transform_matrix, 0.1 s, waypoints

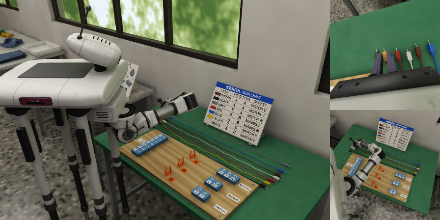R 285 600 57, -49 42 -76, 64 77 1, 12. Base. Camera 608 -1119 1080, -13 87 -48, 99 12 -5
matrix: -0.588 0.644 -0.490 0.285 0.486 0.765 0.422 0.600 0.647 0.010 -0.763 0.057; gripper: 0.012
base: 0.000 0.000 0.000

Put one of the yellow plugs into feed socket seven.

matrix: -0.634 0.643 -0.430 0.286 0.524 0.766 0.372 0.587 0.569 0.010 -0.822 0.076; gripper: 0.000
base: 0.000 0.000 -0.001
